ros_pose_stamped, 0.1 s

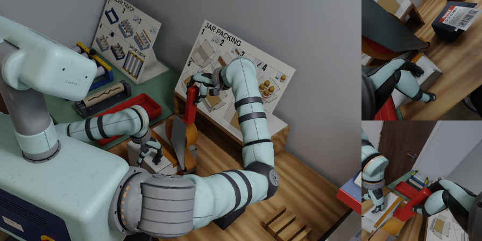R 492 -83 357, -15 29 -95, 45 87 19, 17, tips 13 24 105, 16 53 107, 4 54 106. L 369 16 138, -32 14 -94, -86 38 35, 56, tips 13 -5 105, 18 -73 106, 4 -74 105. Base. Camera -321 -442 1084, 66 32 -68, 44 -90 0
right_pose: {position: {x: 0.4923, y: -0.0831, z: 0.3569}, orientation: {x: -0.218, y: -0.962, z: -0.124, w: 0.105}}
right_gripper: {position: 0.0167}
right_thumb: {thumb_x: 0.0134, thumb_y: 0.0241, thumb_z: 0.1048}
right_index: {index_x: 0.0164, index_y: 0.0528, index_z: 0.1067}
right_middle: {middle_x: 0.0043, middle_y: 0.0539, middle_z: 0.1060}
left_pose: {position: {x: 0.3695, y: 0.0158, z: 0.1385}, orientation: {x: 0.536, y: -0.825, z: -0.147, w: 0.100}}
left_gripper: {position: 0.0561}
left_thumb: {thumb_x: 0.0129, thumb_y: -0.0048, thumb_z: 0.1046}
left_index: {index_x: 0.0178, index_y: -0.0732, index_z: 0.1057}
left_middle: {middle_x: 0.0035, middle_y: -0.0738, middle_z: 0.1052}
base: {forward: 0.0000, left: 0.0000, turn_left: 0.000}

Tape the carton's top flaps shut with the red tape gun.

right_pose: {position: {x: 0.4845, y: -0.0868, z: 0.3586}, orientation: {x: -0.215, y: -0.962, z: -0.140, w: 0.095}}
right_gripper: {position: 0.0013}
right_thumb: {thumb_x: 0.0172, thumb_y: 0.0551, thumb_z: 0.0908}
right_index: {index_x: 0.0167, index_y: 0.0357, index_z: 0.1006}
right_middle: {middle_x: 0.0037, middle_y: 0.0451, middle_z: 0.1027}
left_pose: {position: {x: 0.3689, y: 0.0166, z: 0.1360}, orientation: {x: 0.537, y: -0.824, z: -0.151, w: 0.101}}
left_gripper: {position: 0.0564}
left_thumb: {thumb_x: 0.0126, thumb_y: -0.0044, thumb_z: 0.1046}
left_index: {index_x: 0.0168, index_y: -0.0737, index_z: 0.1059}
left_middle: {middle_x: 0.0036, middle_y: -0.0735, middle_z: 0.1056}
base: {forward: 0.0000, left: -0.0001, turn_left: 0.000}
